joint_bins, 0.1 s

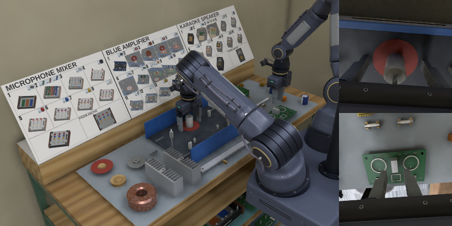R joints 1 21 -14 121 -25 36 7, 367 -291 937, 0 0 -100, -1 -100 0, 31. L joints -8 67 16 66 -40 61 38, 579 31 876, 0 0 -100, -2 -100 0, 96. Torso joints 563. Base. Camera -377 949 1730, 65 -55 -51, -67 -74 -6

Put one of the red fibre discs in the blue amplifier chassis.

128 128 128 128 128 128 128 71 127 125 129 129 129 131 128 222 128 128 128 128
